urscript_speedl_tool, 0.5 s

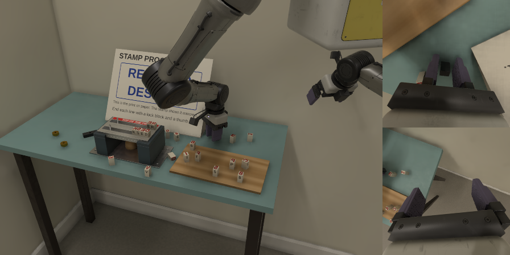R 440 461 959, -11 82 56, 98 0 19, 94. L 82 646 1021, 0 100 0, -49 0 87, 29. Base. Camera 1422, 0 52 86, 100 0 0

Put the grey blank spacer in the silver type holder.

speedl(in_tool([0.000, 0.000, 0.000, 0.00, 0.00, 0.00]), a=5) # right
rq_move(0) # right
speedl(in_tool([0.001, 0.001, -0.002, 0.00, 0.00, 0.00]), a=5) # left
rq_move(216) # left
set_base([0.000, 0.000, 0.000])
